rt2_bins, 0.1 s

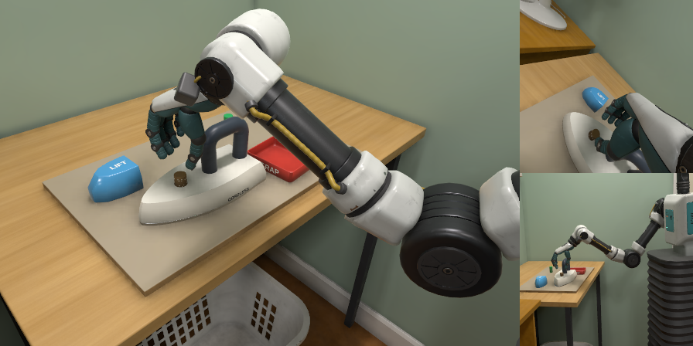R 605 -268 106, 9 -1 -100, 99 -15 9, 34, tips 15 22 124, 21 71 125, 4 72 125, -12 73 121, -27 74 109. Base. Camera 313 171 431, 28 -78 -56, -93 -36 4

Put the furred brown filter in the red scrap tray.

0 128 128 122 128 128 128 161 128 128 128 128 128 128 128 128 128 128 128 128 128 128 128 128 128 128
